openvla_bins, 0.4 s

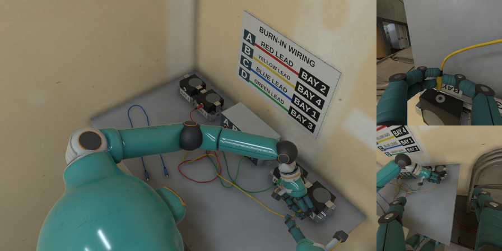R 297 272 898, 29 -4 96, 75 63 -20, 126, tips 0 -75 146, 12 74 147, -12 74 147. L 359 286 1229, 29 87 39, -45 -23 86, 4, tips 0 13 129, 12 -6 130, -12 -11 130. Base. Camera 1148, 0 -67 -74

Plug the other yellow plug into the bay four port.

128 128 128 128 128 128 255 128 128 128 128 128 128 128 128 128 133 124 130 123 110 118 0 128 128 128 128 128 128 128 128 128 128 128 128
